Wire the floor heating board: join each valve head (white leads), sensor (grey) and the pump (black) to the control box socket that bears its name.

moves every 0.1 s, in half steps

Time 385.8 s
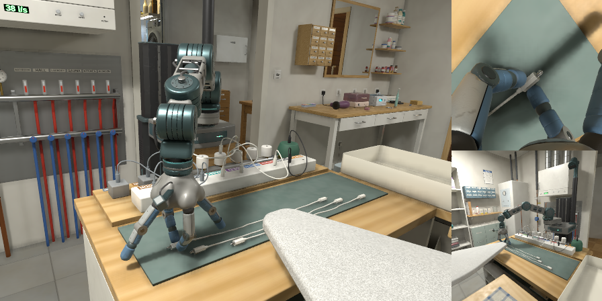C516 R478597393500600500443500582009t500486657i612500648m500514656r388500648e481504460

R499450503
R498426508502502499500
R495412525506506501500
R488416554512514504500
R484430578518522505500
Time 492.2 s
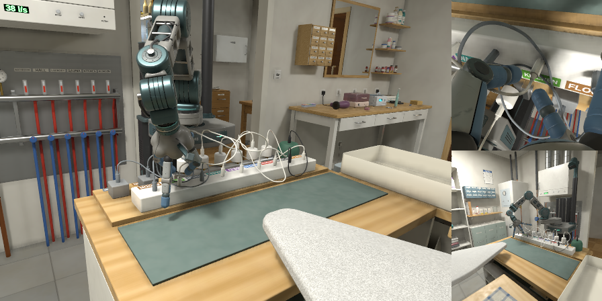C516 R471575450510586550402500519025t500479657i624500638m500522658r376500639e463475474

R509400506488500503500
R509398503481500503500
R517402508478500503500
R529406515477502505500
R544418523480504506500
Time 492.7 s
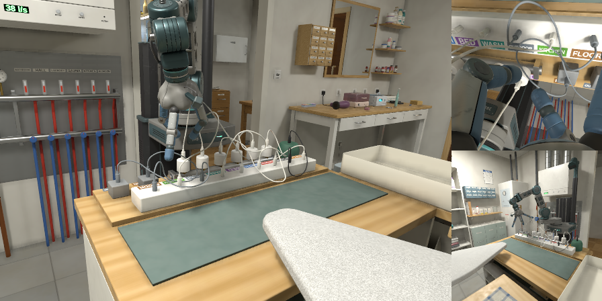C516 R475549451507594533402500520024t500479657i624500638m500522658r377500639e467463496

R560430532483506504500
R571450539488508503500r497500497
R578474545492508503500r494500494e533492560
R576492546496508501500r491500491
R561498538500506500500r489500489
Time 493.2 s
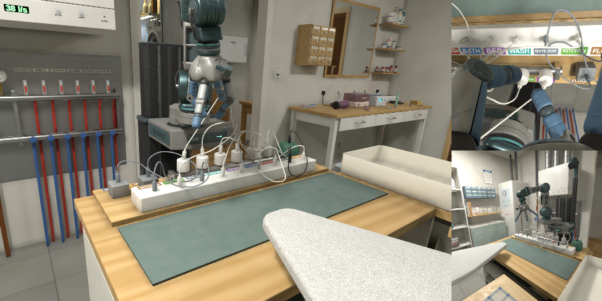C516 R493538461505598519403500526024t500479657i624500638m500522658r384500645e476459516

R542500527503504501500r487500487
R520502513504504499500r486500488
R505500504r484500486
Rr483500485
Rr482500484
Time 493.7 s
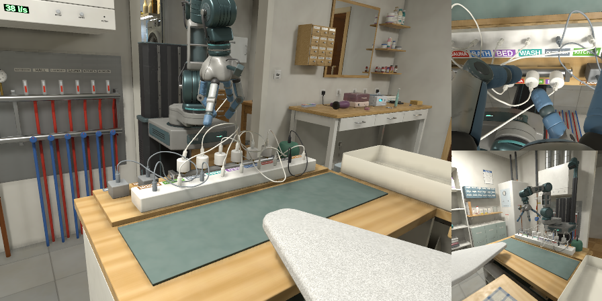C516 R499538464506598517403501526024t500479657i624500638m500522658r386500645e478459520

Rr481500483
Rr480500482
Rr480500480
Rr478500476
Rr477500475
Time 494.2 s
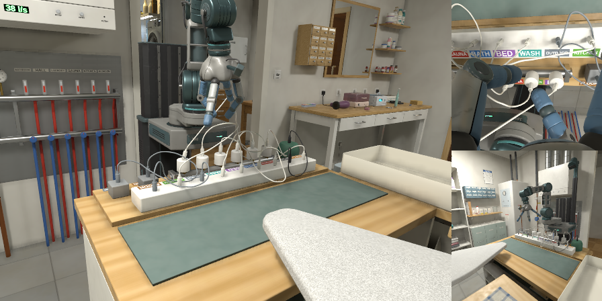C516 R499538464506598517403501525024t500479657i624500638m500522658r382500644e478459521

R501506494501506502500r477500474
R497522481489506505500r477500473
R493520468477504508500r479500474
R488500460466504513500
R485480455457504514500r491500488
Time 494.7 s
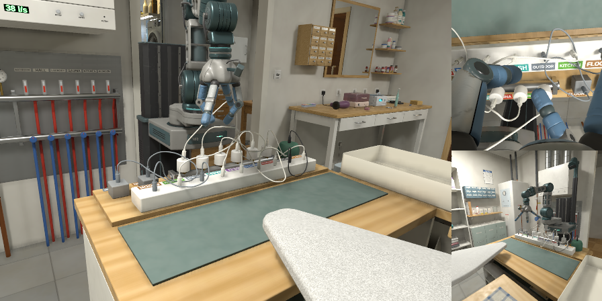C516 R497541458500600499404501526024t500479657i624500638m500522658r367500629e476459526

R483470453454502514500r500500501
R481466446455502515500r506500507
R480466434458502513500r508500508
R480472422467500512500r507500508
R476482413481500508500
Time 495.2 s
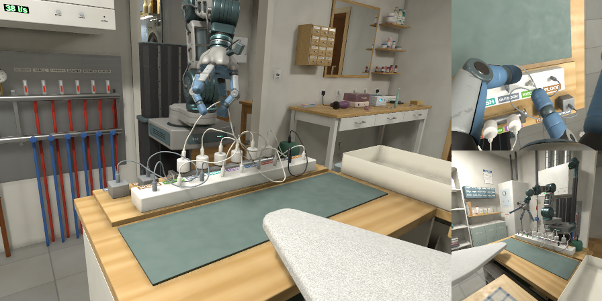C516 R492533442490592463404501527024t500479657i624500638m500522658r374500636e476460532

R480492422
R487498456
R494500487
hold
hold
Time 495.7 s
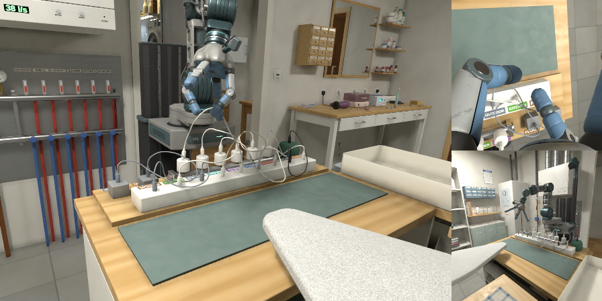C516 R489532432488591460404500528024t500479657i624500638m500522658r376500638e477459525

hold
hold
R499486498483500504500
R499474496468500509500
R498462494462500511500
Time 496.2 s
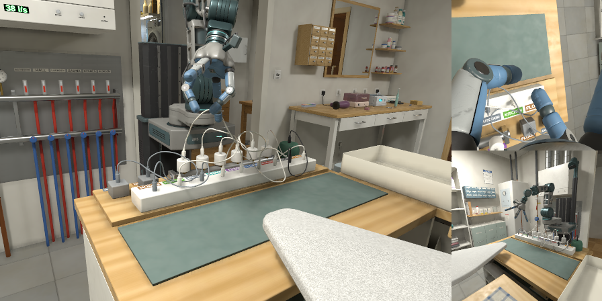C516 R489529431486585450404500528024t500479657i624500638m500522658r376500638e477460529

R496456483466500510500
R490456463476500507500
R489460454486500504500
R492476467
R497490488497500502500
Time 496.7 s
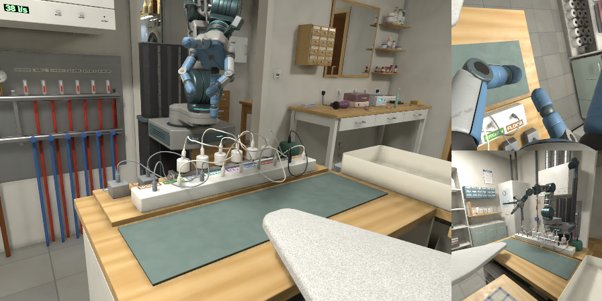C516 R487519422482574435404500527024t500479657i624500638m500522658r376500638e478460530

R499498498
hold
hold
hold
hold
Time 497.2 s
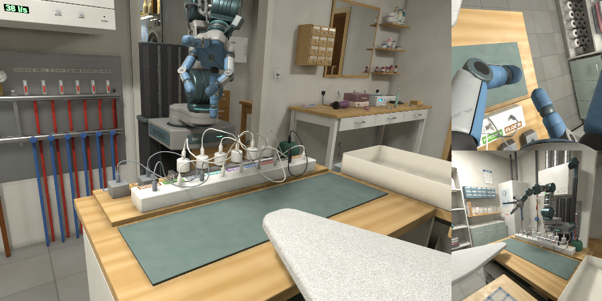C516 R487519422481573434404500527024t500479657i624500638m500522658r376500638e478460530

hold
Rt500490504i496500504m500510504r504500504
Rt500466507i487500510m500533507r514500511
Rt500444503i477500516m500555503r524500516
Rt500444496i475500515m500559496r526500515
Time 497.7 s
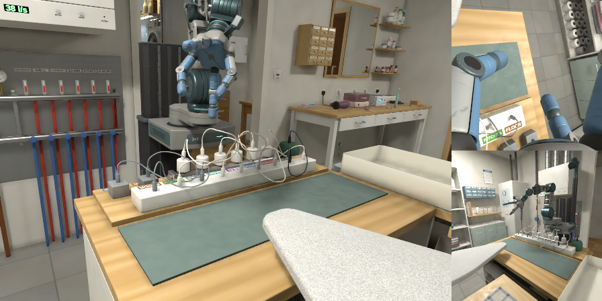C516 R487519422481573434404500527087t500445665i612500648m500551665r388500648e478460530

Rt500462493i481500510m500543493
hold
Rr504500502
hold
hold
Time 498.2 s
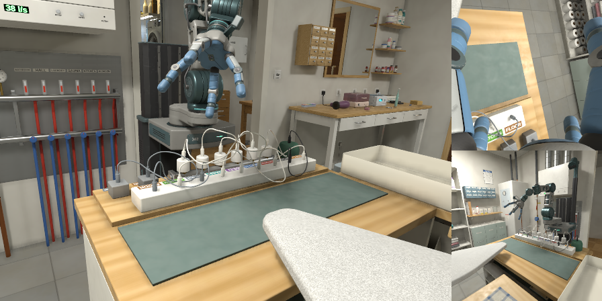C516 R487519422481573434404500527161t500407658i594500657m500593658r406500657e478460530

hold
hold
Re509500503
Re524498511
Re533498514
Re538498513
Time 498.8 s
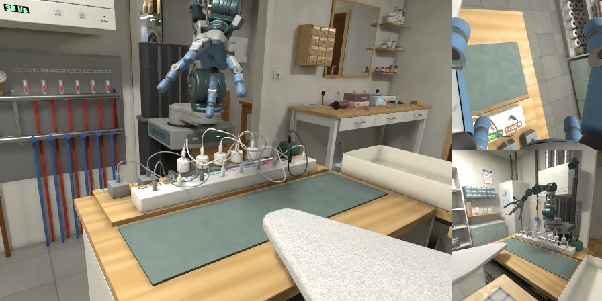C516 R487519422481573434404500527161t500407658i594500658m500593658r407500658e482460532

Re537500512
Re535500510
Re535498510
Re534498508
Re533498507
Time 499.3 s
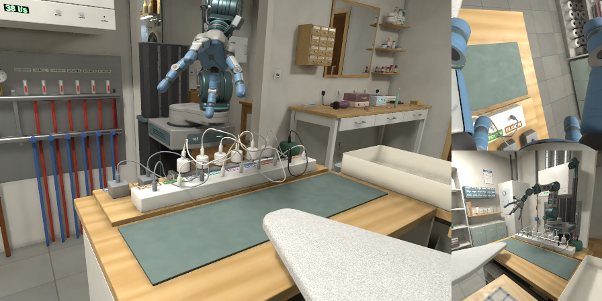C516 R487519422481573434404500527161t500407658i594500658m500593658r407500658e491459535

Re529500505
Re527500504
Re527500504
R503498501502500499500t500504500i495500500m500495500r505500500e524500501
R518500509517498496500t500512500i488500500m500488500r512500500e514500488
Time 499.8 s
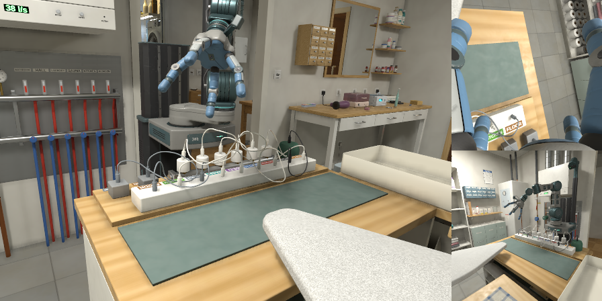C516 R488519423482574436404500527161t500410658i591500658m500591658r410500658e498459535

R535502517531494492500i489500500r511500500
R545504521539492491500t500511499i489500499m500490499r511500499
R549504523542490491500t500511499i489500499m500490499r511500499
R553504525544490490500t500511500i489500500m500489500r511500500
R554504527544490490500t500513500i488500500m500488500r512500500
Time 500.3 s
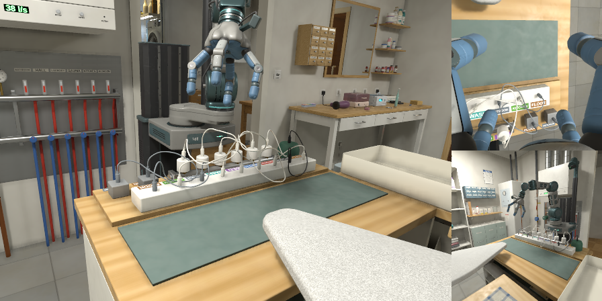C516 R501520429493593465402500519125t500429657i572500657m500573658r428500657e499460525

R557506527542490491500t500513500i488500500m500488500r513500500
R559506531543490493500t500512500i488500500m500489500r512500500
R561506534542490494500t500505500i489500500m500488500r511500500
R558506536540490495500t500504500i495500500m500495500r505500500e530528447
R556506545540488495500i496500500m500495500r504500500e540536455
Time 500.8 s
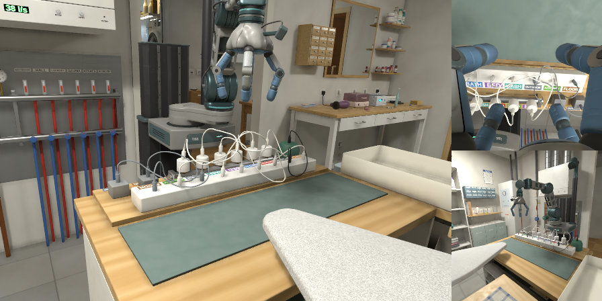C516 R516522439500600500400500510097t500443657i558500657m500558658r442500657e503464510

R558506551540488495500t500505500i494500500m500494500r506500500e535536458
R553506551538490496500t500501500i498500500m500498500r502500500
R549508549535490498500m500499500
R533504536523494499500
Rr499500500
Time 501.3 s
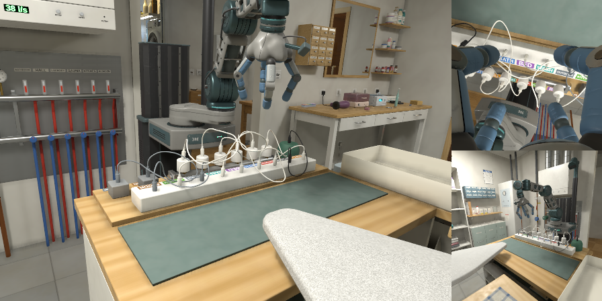C516 R528523451500596527400500502092t500444657i555500657m500555658r445500657e510470502

hold
hold
hold
R478506514494502502500t500510500i490500500m500490500r510500500
R453514531488506501500t500512500i488500500m500488500r512500500
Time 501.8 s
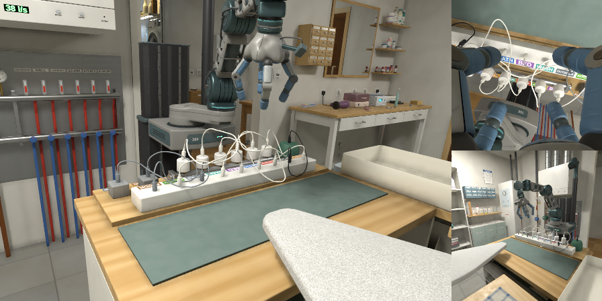C516 R524524453501597525400500503082t500450657i551500658m500551658r449500658e510470504

R438522544483510499500t500512500i488500500m500488500r512500500
R434530546479512502500t500512500i488500500m500487500r512500500
R437536546482510505500t500512500i488500500m500487500r512500500
R443540548484510506500t500512500i488500500m500487500r512500500
R448548544486510504500t500512500i488500500m500487500r513500500
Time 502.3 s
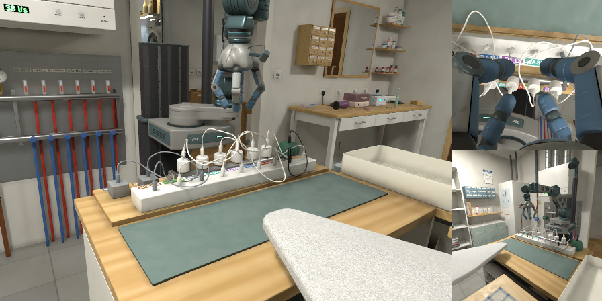C516 R509532464503600509401502513044t500469658i533500658m500532658r467500658e511471523

R449560543486508504500t500512500i487500500m500487500r513500500
R453564541489508505500t500502500i496500499m500496499r504500499
R458562535492508506500t500510496i484500494m500484493r515500494
R472548523493504504500t500503499i495500498m500495498r505500498
R488526511t500512496i484500493m500483493r517500493
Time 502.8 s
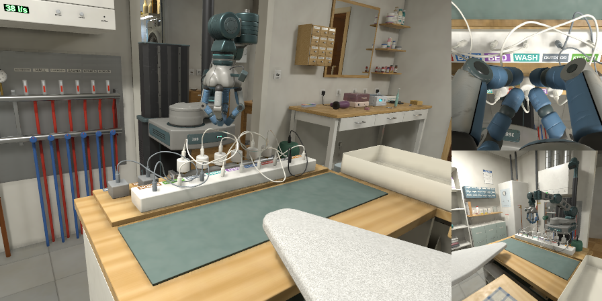C516 R499546472501600500402501519017t500481656i518500655m500516654r483500655e504490533

Rt500516491i476500486m500476486r524500486
Rt500499500i502500501m500502501r498500501
R501500502t500492505i510500506m500511506r490500506
Rt500492505
hold
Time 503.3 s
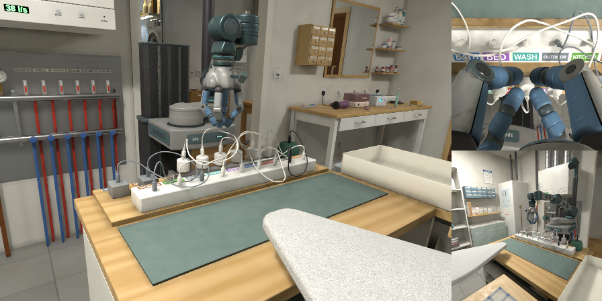C516 R499546473500600500402500519020t500480657i519500657m500519657r481500657e503490534

R499498498
R501494497501502502500m500501500
R504488495
R507482493499502503500
R508476490501502504500e509470503
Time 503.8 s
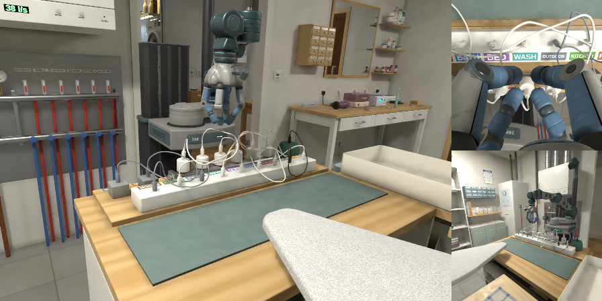C516 R500543471498600500402498520022t500480657i520500657m500520657r480500657e505487533

R508472487e510460501
R507468486501502504500e513456498
R509464484499502506500e514450500
R511462483499502506500e514450500
R508464483498502504500e511452498
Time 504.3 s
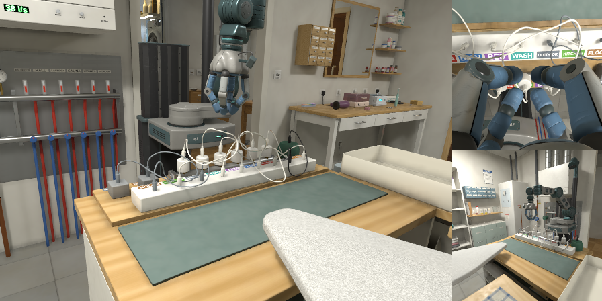C516 R502535467493600501403493522022t500480657i520500657m500520657r480500657e508475533

R505468482499504503500e504452499
R503470483498504501500e498450504
R500474486498504501500
R499480488496502501500e487460509
R498492494496502498500e478464517
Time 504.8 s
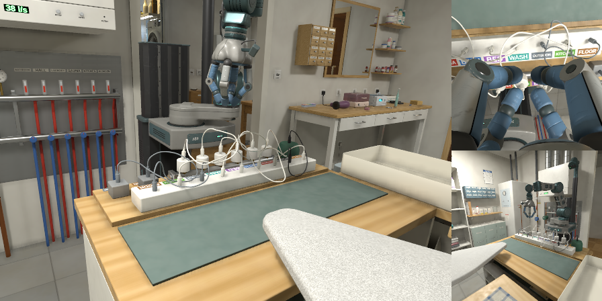C516 R503529464491600499403492525022t500480657i520500657m500520657r480500657e508464534

R494502499e472474516
R495510503498500497500e470482513
R496522508499498496500e466488513
R493532512501496494500e463494513
R491536516501496494500e462498511
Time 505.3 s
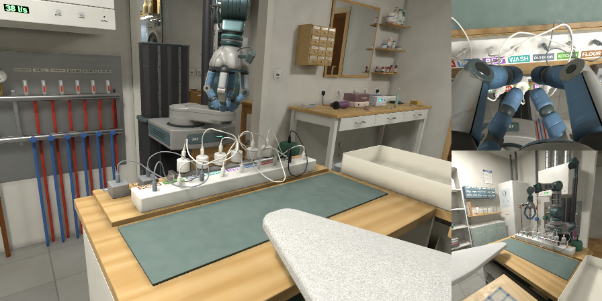C516 R501534466494600498403494523022t500480657i520500657m500520657r480500657e500459537

R493536519501494494500e462500511
R493536522503496493500e462502511
R492534520503496493500e463504510
R491528518501496494500e468506509
R492522517501498494500e475504509
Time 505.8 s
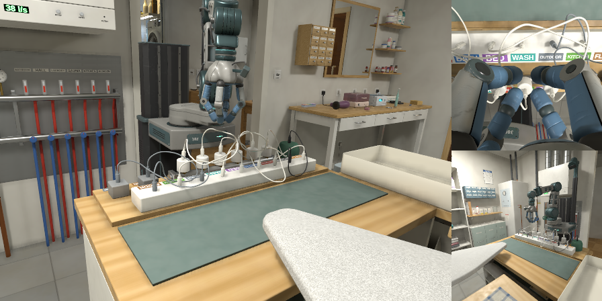C516 R499543471498600499402498520022t500480657i520500657m500520657r480500657e490460540

R496518515502498496500e482504505
R497512509e488504503
Re494502502
hold
hold
R500506500
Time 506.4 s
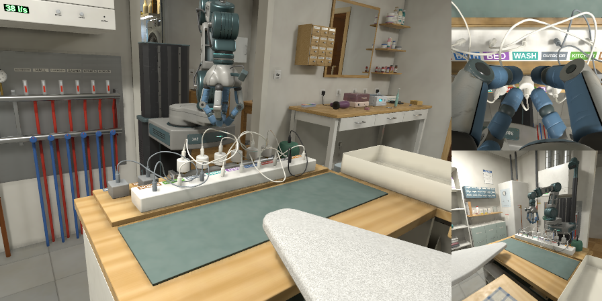C516 R499545472500600500402500519022t500480657i520500657m500520657r480500657e488461541

R496536498499500498500
R493568493
R494590494
R501596497
R507584500
